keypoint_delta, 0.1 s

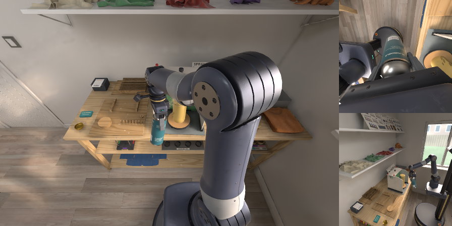R -45 492 369, 2 97 -24, -31 24 92, 65. Base. Head 0 49. Camera 786, 0 75 66, 100 0 0

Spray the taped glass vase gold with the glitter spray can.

R546507490516504516502498490 B500500500
